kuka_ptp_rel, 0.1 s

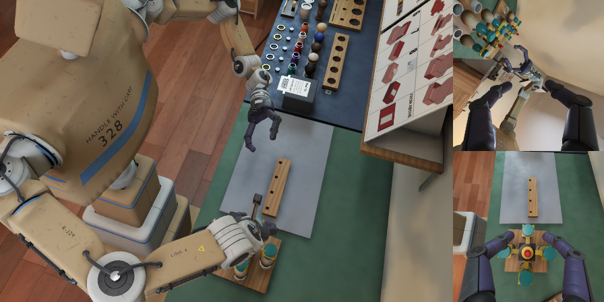R joints 88 25 -94 76 -54 19 148, 473 -71 220, 2 59 -81, 100 -3 1, 48, tips 0 -33 146, 0 32 146. L joints 54 56 -95 96 23 36 -74, 427 135 276, 31 -95 7, 63 26 74, 56, tips 0 37 146, 0 -36 147. Torso joints 593. Base. Camera 507 -470 1151, -16 52 -84, 95 33 2

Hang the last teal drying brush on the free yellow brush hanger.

R: PTP_REL {A1 0.64, A2 0.54, A3 0.30, A4 0.34, A5 -0.68, A6 0.47, A7 0.03}
R: GRIP(48.6)
L: GRIP(56.1)
